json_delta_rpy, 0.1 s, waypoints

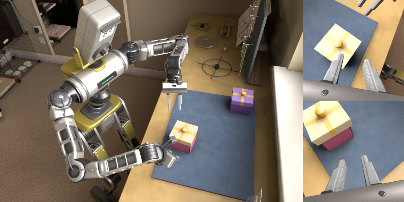R 501 -30 124, 7 64 -76, 99 -11 0, 30. L 388 140 215, 34 -45 -83, -80 -60 0, 39. Base. Camera 854 -546 1073, -47 54 -70, 78 63 -5

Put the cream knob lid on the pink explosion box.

{"done": true}
